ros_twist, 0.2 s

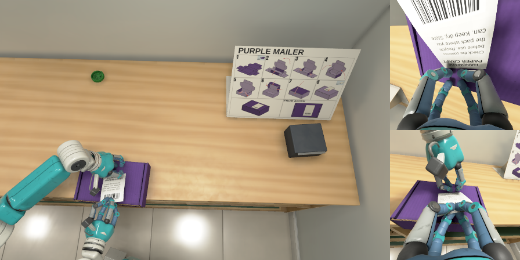R 495 69 943, 91 19 -36, -5 -82 -57, 1, tips 0 -7 121, 7 0 120, 0 7 121, -6 0 120. L 605 97 909, 13 -29 -95, -87 43 -25, 18, tips 0 15 123, 16 0 123, 0 -16 123, -16 0 123. Base. Camera 503 -214 1845, 32 10 -94, 31 -95 1

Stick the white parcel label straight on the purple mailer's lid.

right_twist: {linear: {x: -0.031, y: -0.009, z: 0.068}, angular: {x: 0.08, y: -0.27, z: 0.01}}
right_gripper: {position: 0.000}
right_thumb: {thumb_x: 0.000, thumb_y: 0.000, thumb_z: 0.000}
right_index: {index_x: 0.000, index_y: 0.000, index_z: 0.000}
right_middle: {middle_x: 0.000, middle_y: 0.000, middle_z: 0.000}
right_ring: {ring_x: 0.000, ring_y: 0.000, ring_z: 0.000}
left_twist: {linear: {x: 0.000, y: 0.000, z: 0.000}, angular: {x: 0.00, y: 0.00, z: 0.00}}
left_gripper: {position: 0.026}
left_thumb: {thumb_x: 0.000, thumb_y: 0.000, thumb_z: 0.000}
left_index: {index_x: 0.000, index_y: 0.000, index_z: 0.000}
left_middle: {middle_x: 0.000, middle_y: 0.000, middle_z: 0.000}
left_ring: {ring_x: 0.005, ring_y: 0.000, ring_z: -0.006}
cmd_vel: {linear: {x: 0.000, y: 0.000}, angular: {z: 0.00}}
